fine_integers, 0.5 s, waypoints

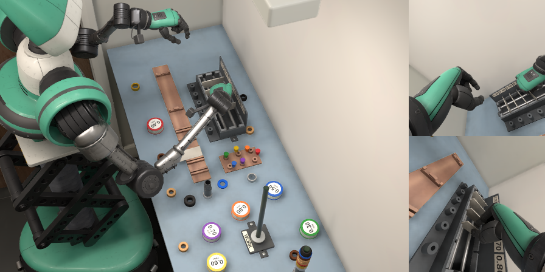R 554 -124 57, 35 3 -94, 26 96 12, 0, tips 15 39 124, 17 52 126, 6 45 62, -10 42 56, -22 42 51. L 478 24 287, 44 -10 -89, -88 16 -45, 7, tips 15 -31 125, 15 -63 126, 6 -43 74, -10 -40 66, -21 -39 60. Base. Camera -88 -1178 1540, 28 52 -80, 88 -48 0
55435,-12382,5683,3972,27638,1072,0,1504,3875,12424,1654,5153,12565,645,4523,6243,-1047,4245,5602,-2188,4163,5064,47784,2410,28689,-17890,21645,-5271,739,1515,-3072,12453,1527,-6297,12550,649,-4323,7371,-973,-3999,6604,-2091,-3924,5967,0,0,0

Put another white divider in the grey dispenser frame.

55415,-12359,5639,3980,27632,1071,0,1503,3551,12440,1574,5479,12591,648,4485,6261,-1068,4268,5576,-2130,4120,5145,47795,2410,28685,-17890,21645,-5270,723,1537,-3055,12454,1497,-6318,12535,644,-4329,7388,-978,-4010,6602,-2087,-3874,6003,1,0,0
